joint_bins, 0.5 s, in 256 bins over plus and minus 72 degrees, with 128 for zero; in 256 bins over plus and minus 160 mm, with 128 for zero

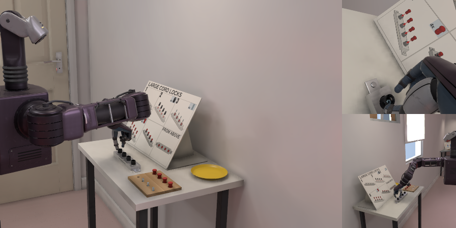R joints 91 -4 -105 85 55 -65 82, 500 181 44, 0 0 -100, 94 34 0, 12, tips 13 22 104, 13 57 105, 5 36 61, -8 34 54, -18 33 50. Torso joints 577. Base. Camera -299 -1129 583, 61 75 -25, 78 -63 2

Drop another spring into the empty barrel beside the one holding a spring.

129 146 132 152 124 120 131 33 128 128 128 128 128 128 128 128 128 128 127 128 128 128 128 129 128 128 128
